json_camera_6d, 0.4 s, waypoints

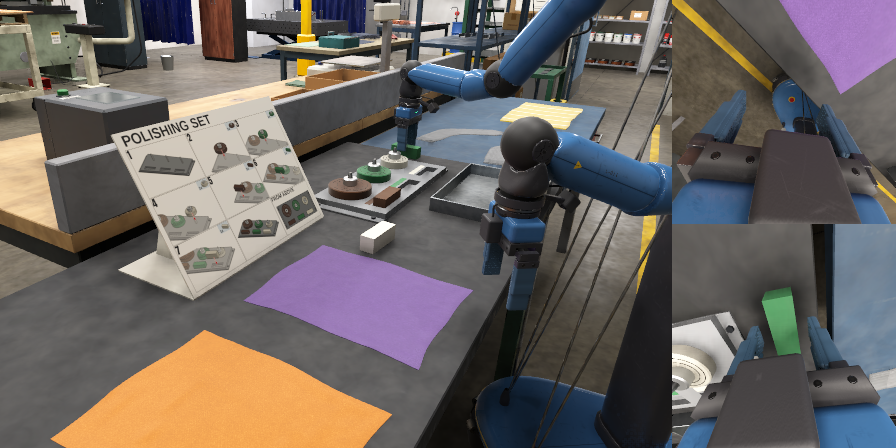R 226 -255 1665, -2 91 41, 54 -34 78, 60. L 262 93 810, -2 91 41, -9 -41 91, 94. Base. Camera 487, 2 -91 -41
{"right": {"position": [0.226, -0.255, 1.665], "rotation": [-0.844, -0.239, 0.480, 0.535, -0.335, 0.775], "gripper": 0.060}, "left": {"position": [0.262, 0.093, 0.810], "rotation": [-0.996, 0.015, -0.092, -0.090, -0.411, 0.907], "gripper": 0.094}, "base": [0.000, 0.000, 0.000]}

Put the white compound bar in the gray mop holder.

{"right": {"position": [0.226, -0.244, 1.669], "rotation": [-0.844, -0.239, 0.480, 0.535, -0.335, 0.775], "gripper": 0.010}, "left": {"position": [0.262, 0.093, 0.810], "rotation": [-0.996, 0.015, -0.092, -0.090, -0.411, 0.907], "gripper": 0.094}, "base": [0.000, 0.000, 0.000]}
